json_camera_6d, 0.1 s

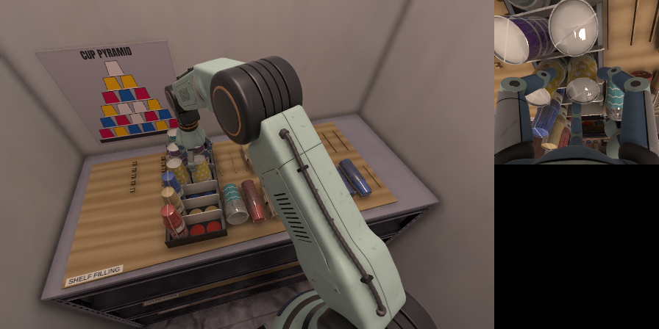R -185 -22 787, -5 64 77, 89 37 -25, 71, tips 0 -43 146, 38 22 147, -38 21 147. Base. Camera 737, 0 -66 -75
{"arm": {"position": [-0.185, -0.022, 0.787], "rotation": [0.450, -0.671, 0.590, 0.892, 0.374, -0.255], "gripper": 0.071, "thumb": [0.000, -0.043, 0.146], "index": [0.038, 0.022, 0.147], "middle": [-0.038, 0.021, 0.147]}, "base": [0.000, 0.000, 0.000]}

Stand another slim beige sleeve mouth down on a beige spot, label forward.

{"arm": {"position": [-0.181, -0.031, 0.776], "rotation": [0.450, -0.671, 0.589, 0.892, 0.374, -0.254], "gripper": 0.071, "thumb": [0.000, -0.043, 0.146], "index": [0.038, 0.022, 0.147], "middle": [-0.038, 0.021, 0.147]}, "base": [0.000, 0.000, 0.000]}
